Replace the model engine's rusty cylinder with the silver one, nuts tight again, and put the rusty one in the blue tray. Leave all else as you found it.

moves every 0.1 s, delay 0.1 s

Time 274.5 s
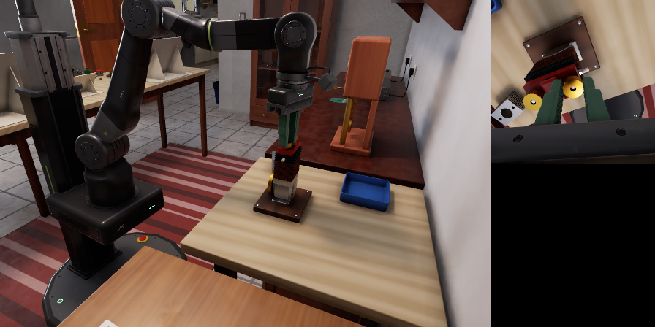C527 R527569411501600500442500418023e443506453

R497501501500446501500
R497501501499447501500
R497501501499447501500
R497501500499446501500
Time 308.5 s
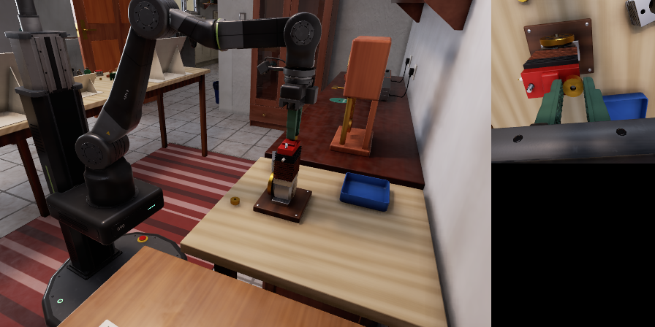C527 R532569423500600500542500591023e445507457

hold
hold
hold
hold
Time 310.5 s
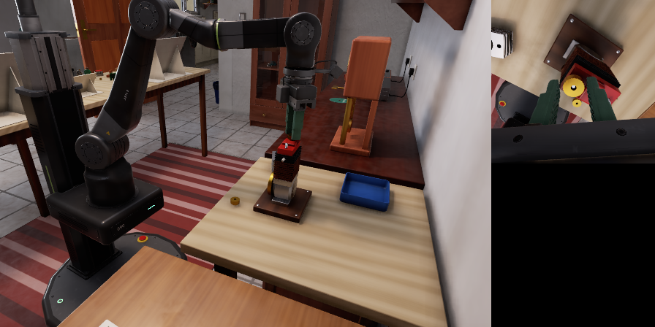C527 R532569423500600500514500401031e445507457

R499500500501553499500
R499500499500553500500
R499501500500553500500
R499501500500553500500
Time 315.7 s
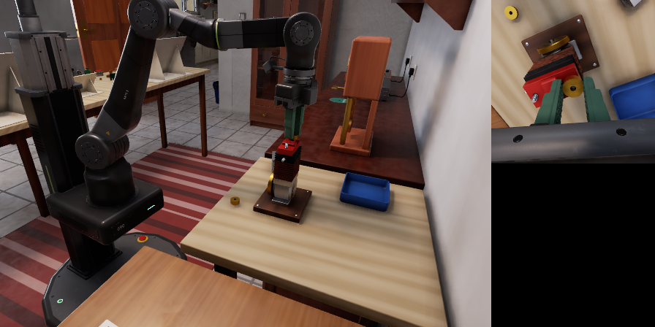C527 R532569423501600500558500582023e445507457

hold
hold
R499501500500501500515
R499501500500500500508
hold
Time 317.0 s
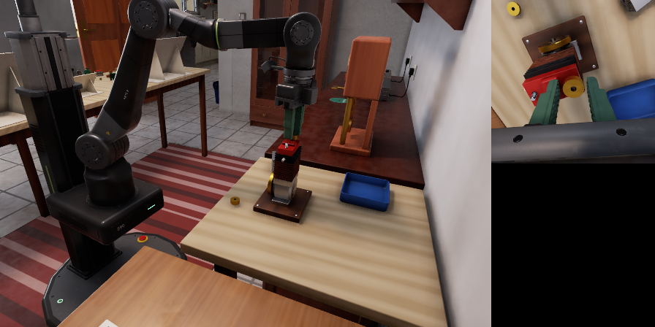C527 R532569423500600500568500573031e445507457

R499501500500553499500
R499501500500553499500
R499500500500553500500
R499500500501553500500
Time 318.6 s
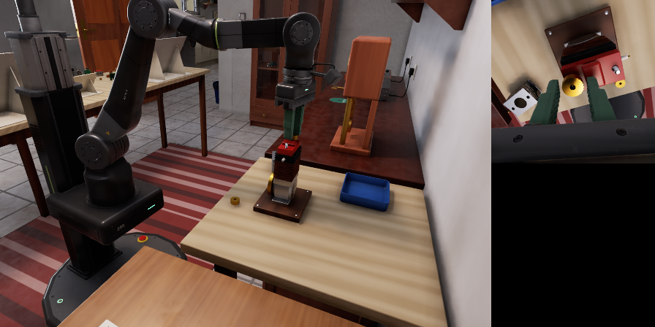C527 R532569423500600500432500426031e445507457

R499500500501553500500
R499501500501553500500
R499501500500553500500
R499500500500553499500
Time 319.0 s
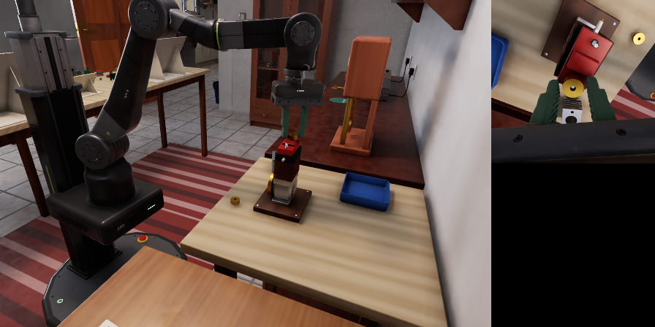C527 R532570423500600500400500496031e446507457

R499500500500553499500
R498500500500553500500
R499501500500553500500
R499501500500549500500
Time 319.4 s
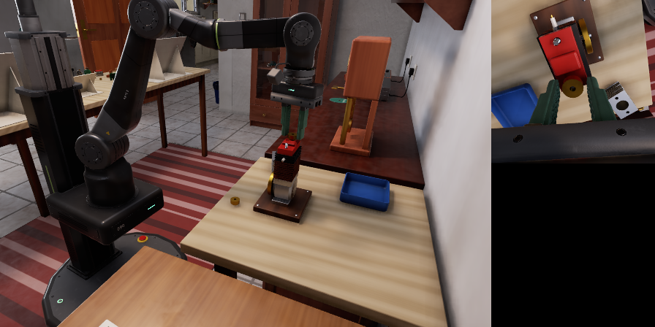C527 R532569423500600500426500568031e445507457

R499501500500531500500
R499500500500512499500
hold
R498500500500500500469
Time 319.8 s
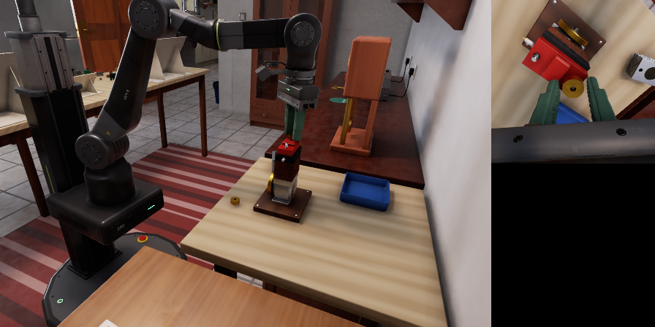C527 R532570423500600500466500594031e445507457

hold
hold
hold
hold
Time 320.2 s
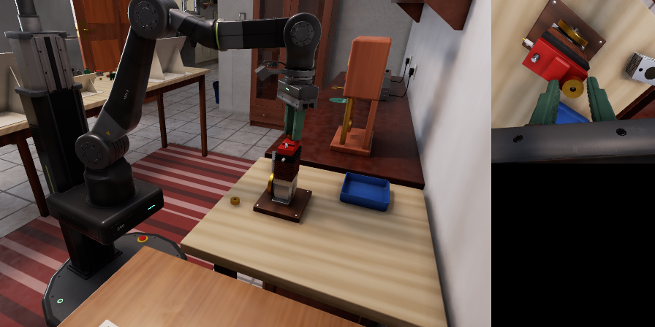C527 R532570423500600500466500594024e445507457

hold
R499500501500496500500
R499500501500478500500
R499500500500458500500
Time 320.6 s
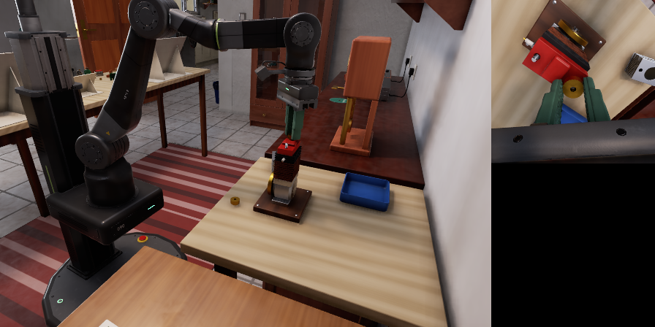C527 R532570423500600500464500593023e445507457

R499500500500449500500
R499500501500447500500
R499500501500447500500
R499500501500447500500
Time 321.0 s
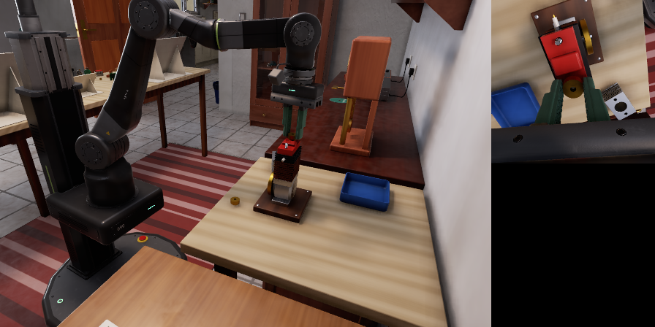C527 R532570423500600500413500549023e445507457

R498500501500447500500
R498500501500447500500
R498500501500447500500
R498500501500447500500
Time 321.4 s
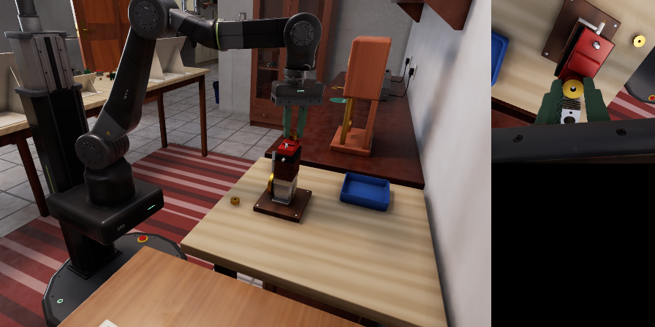C527 R532570423500600500404500474023e445507457

R498500501500447500500
R498500501500447500500
R498500501500447500500
R498500501499447500500
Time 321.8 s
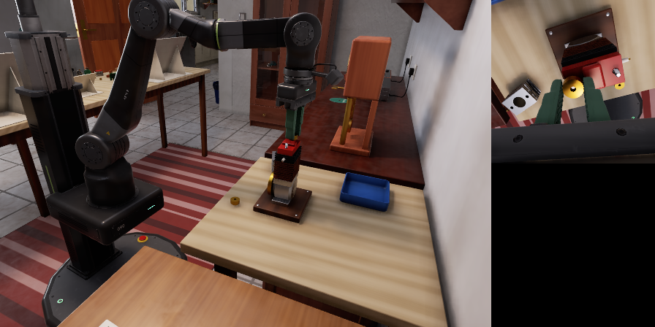C527 R532569423501600500450500413023e445507457

R498500501499446500500
R498500500500446500500
R498500500500447501500
R498500500499447500500
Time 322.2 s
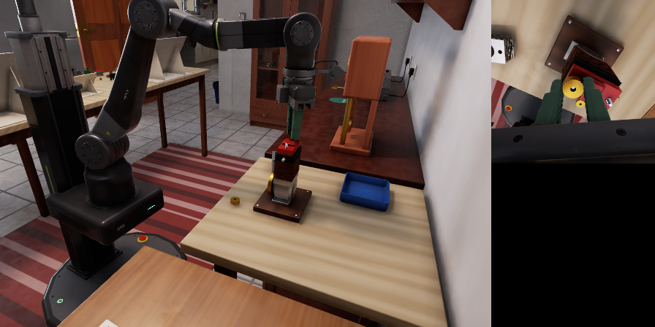C527 R532569423501600500527500404023e445507457

R498500500499447500500
R498500500499447500500
R498500500499447500500
R498500500499447500500
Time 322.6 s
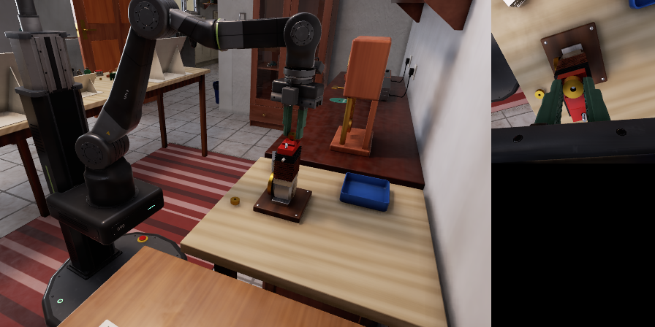C527 R532569423500600500587500451023e445507457

R498500500500447500500
R498500500500447500500
R498500500500447500500
R498500500500447500500
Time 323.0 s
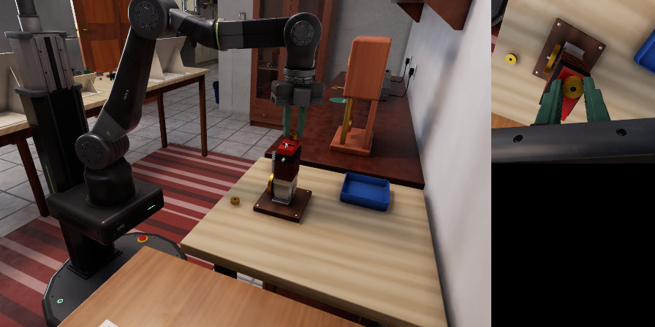C527 R532569423500600500596500526023e445507457

R499500500499447500500
R499500500499450500500
R499500500500469500500
R499500500500489500500
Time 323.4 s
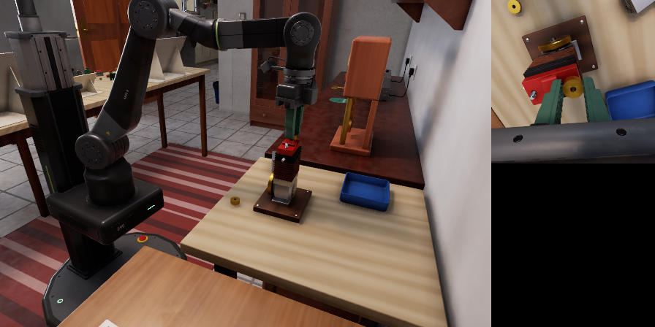C527 R532569423500600500551500586023e445507457

R499500500500498500500
hold
hold
R499500500500500500514
R499500500500500500508
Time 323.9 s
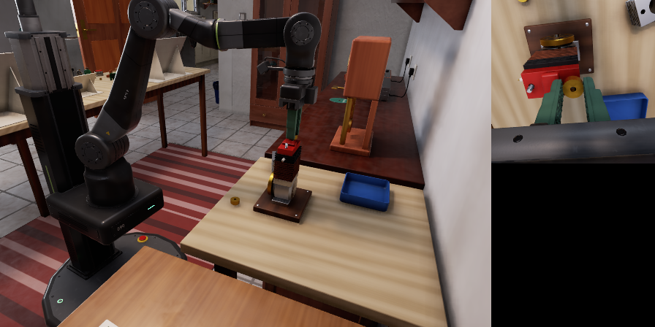C527 R532569423500600500542500591023e445507457

hold
hold
hold
hold
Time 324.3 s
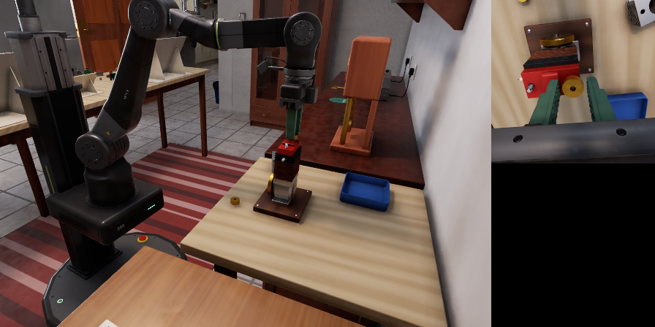C527 R532569423500600500542500591031e445507457

R499501500500504500500
R499501500500522500500
R498501500500541500500
R498500500500551499500
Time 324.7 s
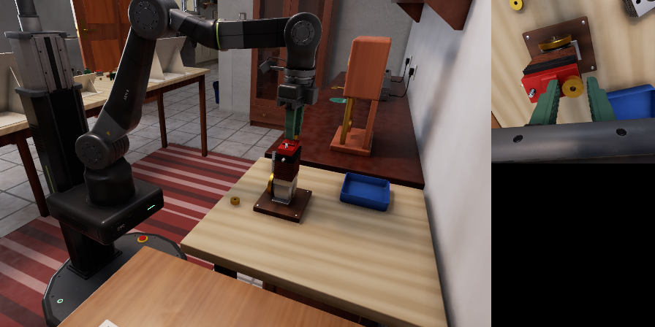C527 R532569423500600500561500580031e446507457

R499500500500553499500
R499501500500553500500
R499501500500553500500
R499501500500553500500
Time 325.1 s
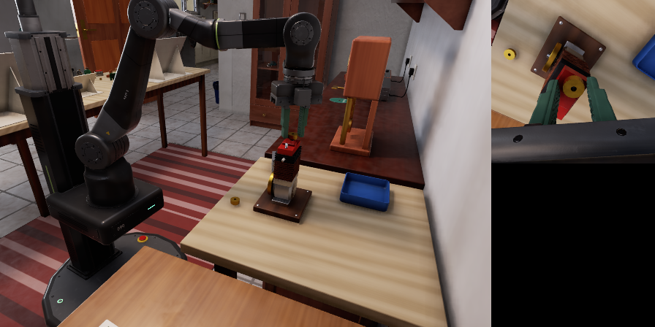C527 R532569423500600500599500514031e445507457

R499500500501553500500
R499501500501553500500
R499500500500553500500
R499500500500553500500
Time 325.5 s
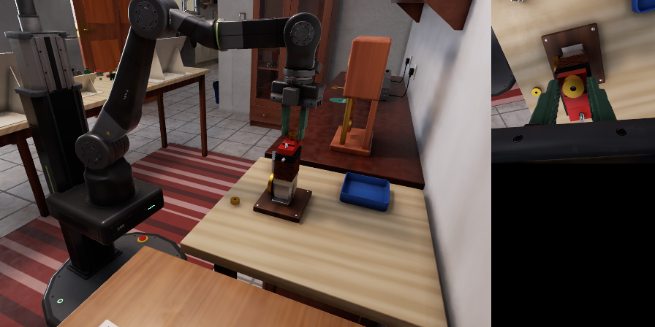C527 R532570423500600500580500440031e445507457

R499500500500553500500
R498501500500553500500
R498501500500553500500
R499500500500553499500
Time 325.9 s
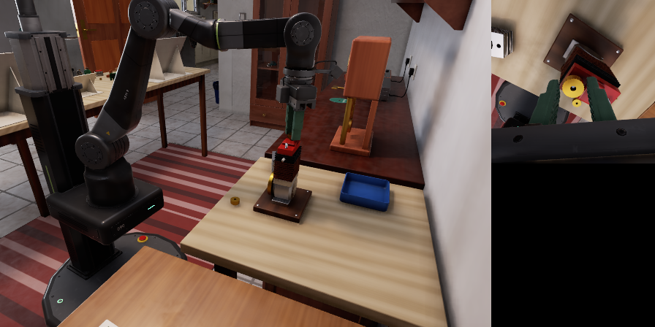C527 R532570423500600500514500401031e445507457

R499500500500553499500
R499501500501553500500
R499501500501553500500
R499501500500553500500
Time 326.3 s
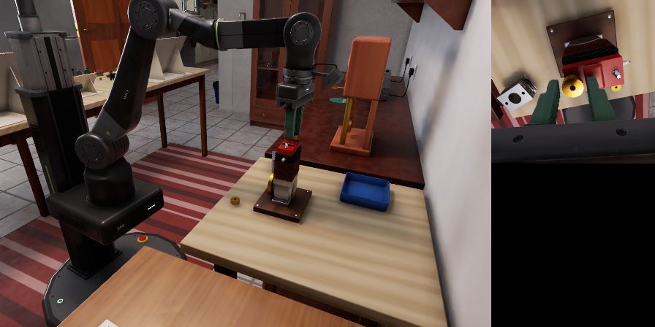C527 R532570423500600500440500420031e445507457

R498500501500553500500
R499500501500553499500
R499501500500553499500
R499501500501553500500
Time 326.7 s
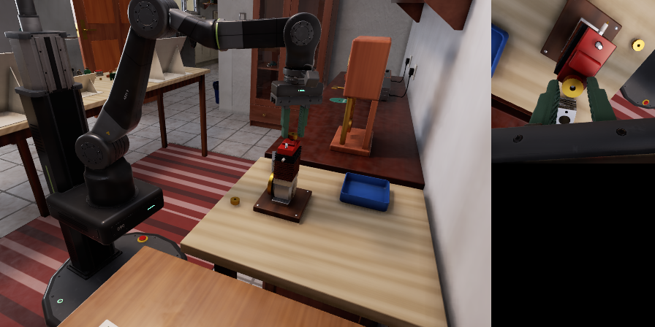C527 R532569423501600500401500486031e445507457

R499501499501553500500
R499500500500553500500
R498500500500553500500
R499500500500553499500
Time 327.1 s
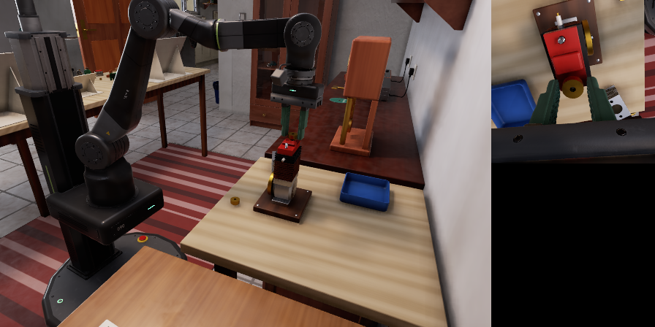C527 R532570423500600500420500560031e445507457

R499501500500550499500
R499501501500531500500
R499501500500511500500
hold
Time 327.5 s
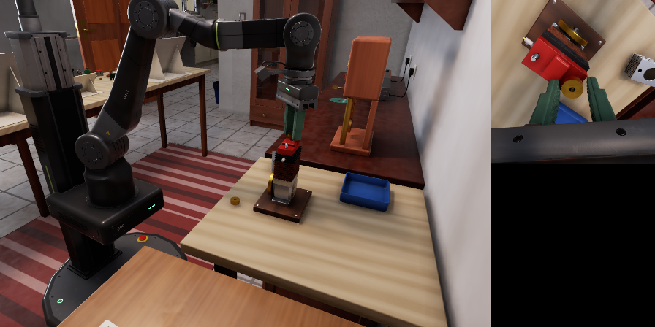C527 R532570423500600500465500594031e445507457

R498500500500500500469
hold
hold
hold
hold
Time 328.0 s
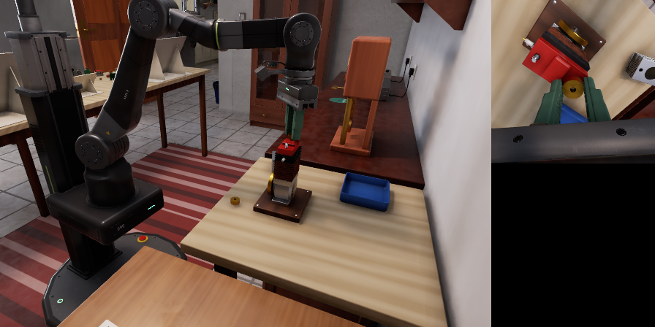C527 R532570423500600500466500594023e445507457

hold
R499500501500496500500
R499500501500478500500
R499500501500458500500
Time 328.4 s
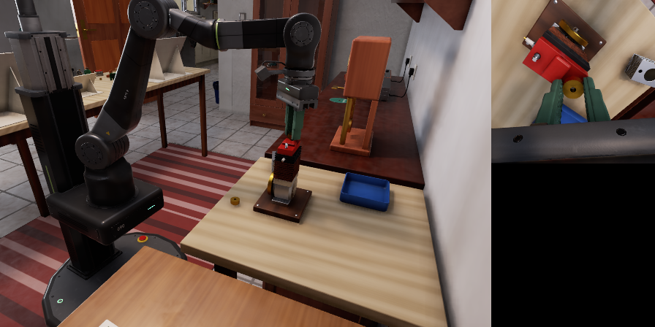C527 R532570423500600500460500592023e445507457

R499500501500449500500
R499500501500447500500
R499500501500446500500
R499500501500445500500
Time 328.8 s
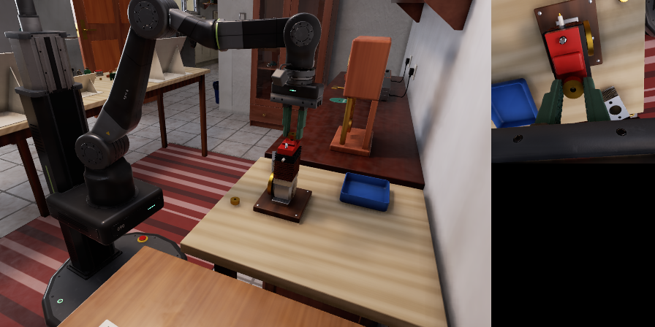C527 R532570423500600500409500541023e445507457

R498500501500445500500
R498500501500446500500
R498500501500446500500
R498500501500446500500
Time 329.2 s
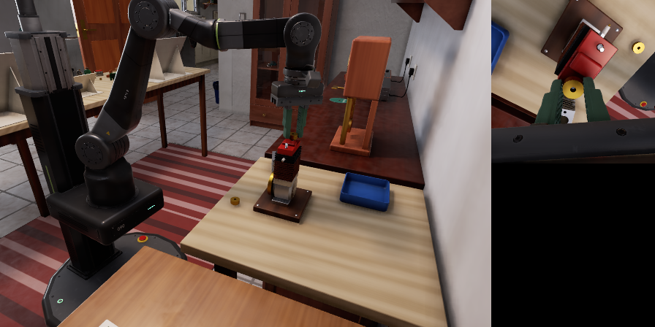C527 R532570423501600500407501464023e445507457

R498500501499446500500
R498500501499446500500
R498500501500446500500
R498500501500446501500
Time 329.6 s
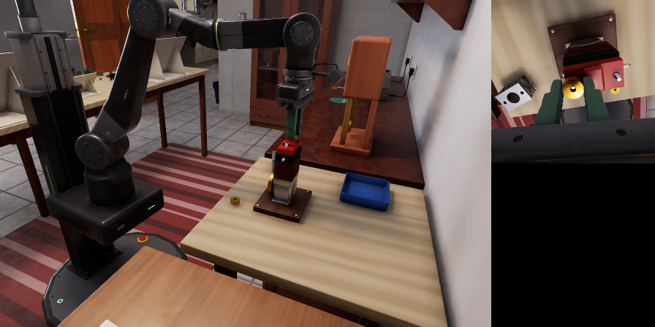C527 R532570423501600500460500409023e445507457

R497500501499446501500
R497500500499446501500
R497500500499446500500
R497500500500446500500
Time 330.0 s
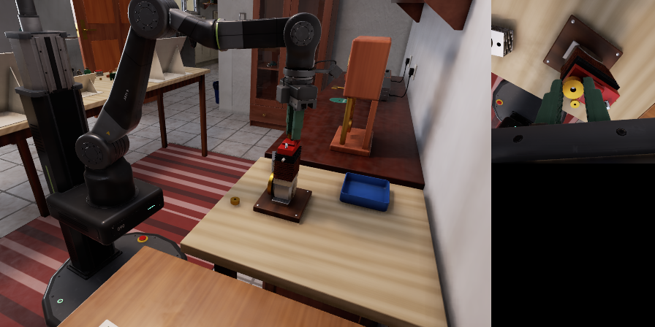C527 R532569423501600500536500407023e445507457

R498500500500446501500
R498501500499446501500
R498501500499446500500
R498500500500446500500
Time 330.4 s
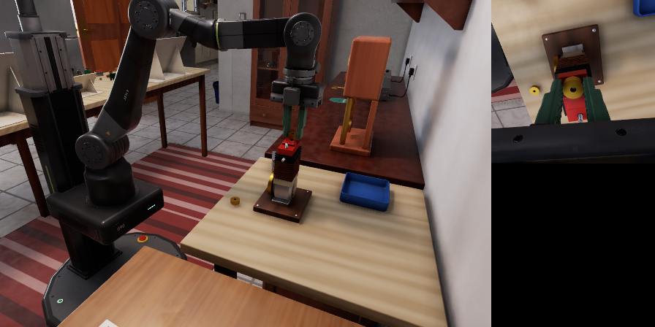C527 R532569423500600500592499461023e445507457

R498500500500446500500
R498500500500450500500
R499498500500469500500
R499497500500489500500
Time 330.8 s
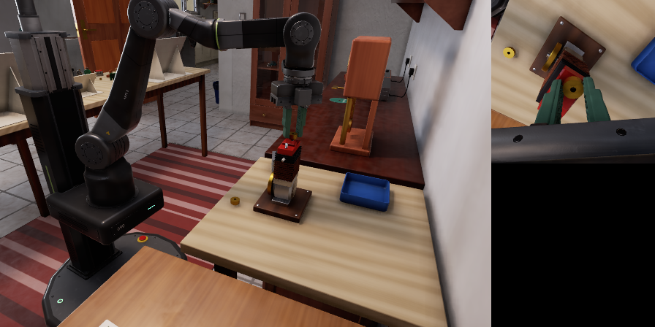C527 R532569423500600500594500533023e445507457

hold
hold
hold
R499492500
R497484499500502500500
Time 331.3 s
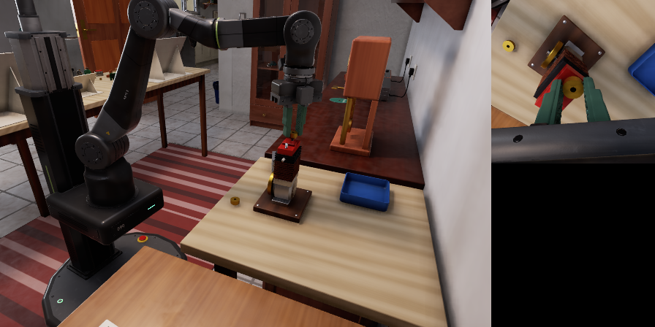C527 R532569423500600500593500536023e445507457

R488484493500513500500
R478488486500526500500
R467495479500537500500
R460503475500545500500
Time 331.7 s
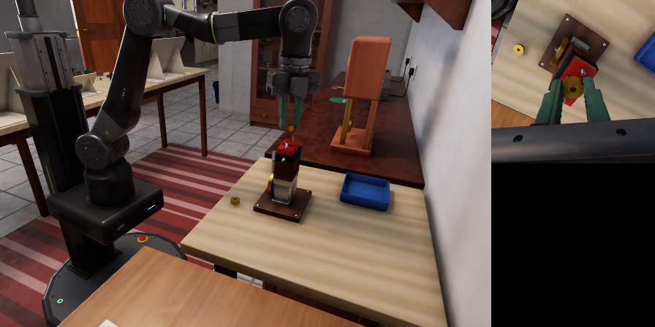C527 R527563421500600500598500518023e441505456

R458513473500549500500
R459521474500550500500
R463530477500551500500
R468536480500551500500
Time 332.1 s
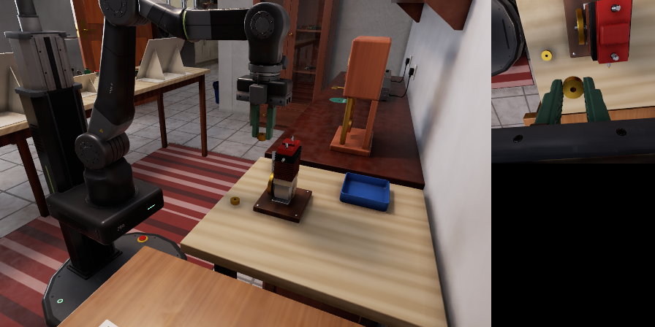C527 R510567410501600500587499450023e429500455

R474542483500551501500
R479546487500551501500
R484549491500551500500
R489550493500550500500
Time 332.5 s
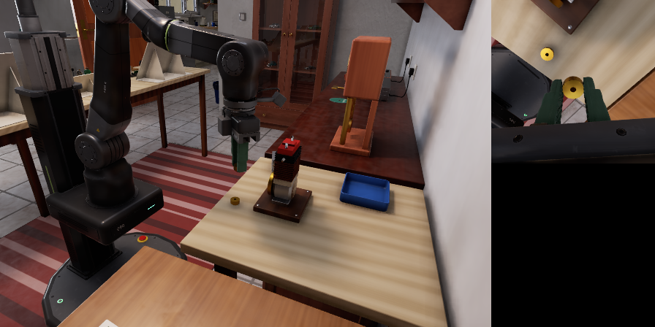C527 R499585403500600500529500404023e426499453

R493547496500545500500
R496543498500537500500
R498533500500522499500
R499524501
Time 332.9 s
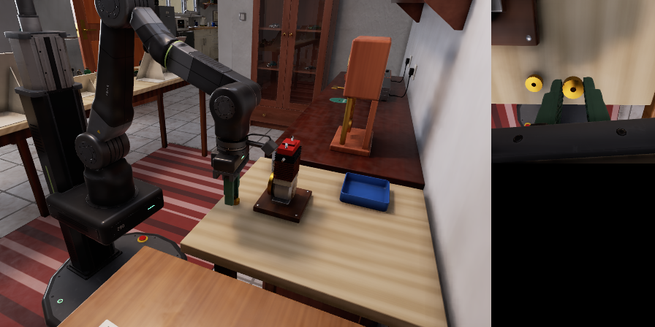C527 R495604401500600500464500407023e431501449

R499517501
R499513500500500500500
R500506500
hold
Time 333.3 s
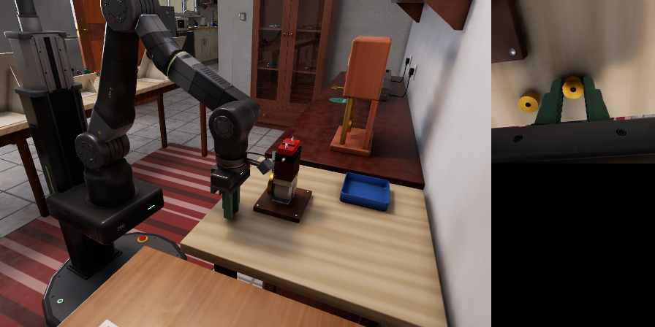C527 R495613401500600500457500409023e435503447

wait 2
R499501501500500500515
R499501501500500500512
hold
R499501500
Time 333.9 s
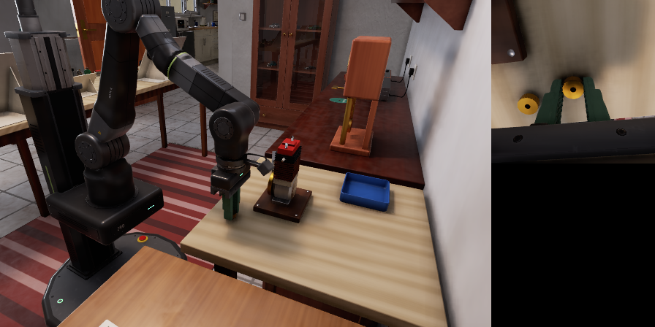C527 R495613401500600500457500410027e435503447

hold
hold
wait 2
R500492500499500499500
R501481501499500498517
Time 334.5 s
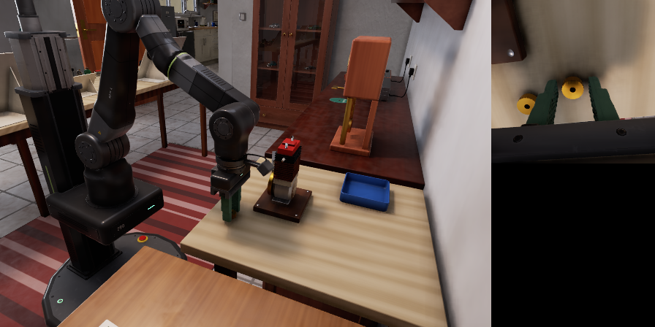C527 R495613401500600500457500410035e435503447

R503468503497500493500
R507459505495499488534
R512452510493499484500
R518450516493499483540
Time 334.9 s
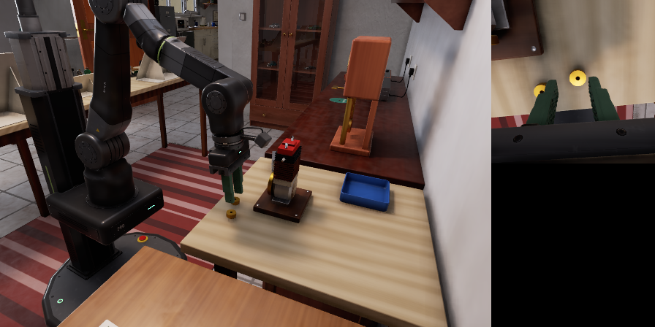C527 R498598402513599494458500409043e426499452

R523452522493499483533
R527455525492499482513
R531460528492499482500
R533466530493499483500
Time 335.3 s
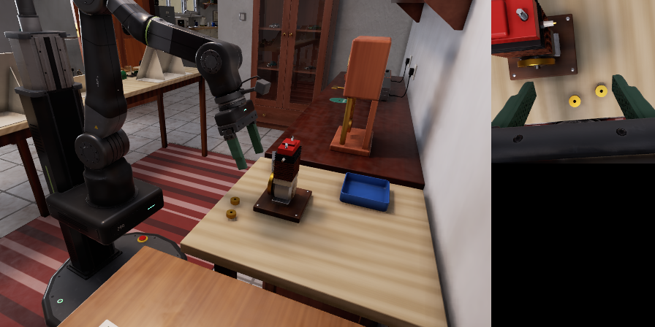C527 R509577411538591483459500409088e411494461

R533482524495499485500
R531497516496499489500
R524510505498499494500
R516515498
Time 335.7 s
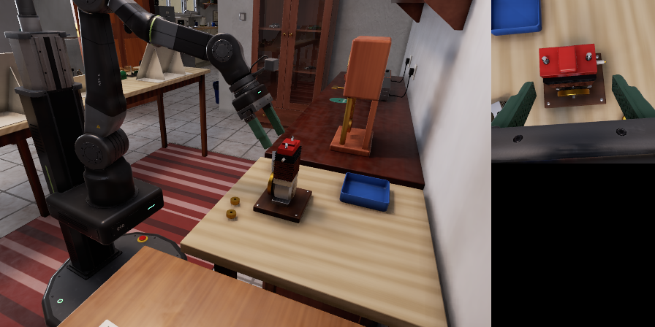C527 R523571420553581477460500408088e409493464

R509515496500500499500
R506511497
hold
R500502499
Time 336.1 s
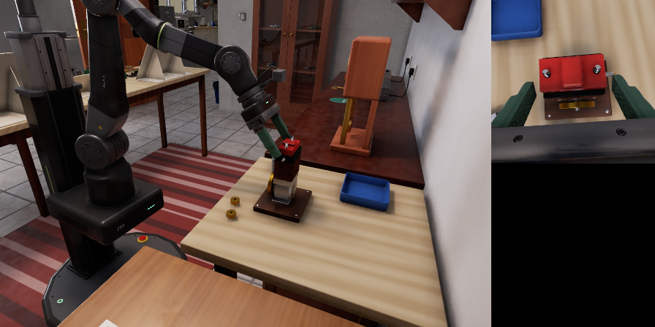C527 R527576418554581476460500408088e416495463

R499501500
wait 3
R499500500500500500460
R499500500500500500460
R499501500500500500460
hold
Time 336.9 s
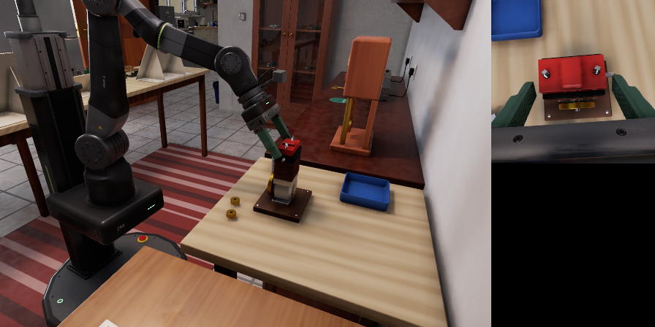C527 R527576418554581476460500408088e416495463

R499501500500500500460
R499501500500500500490
R499501500500500500490
R499501500500500500490
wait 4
R499492500
R499482500
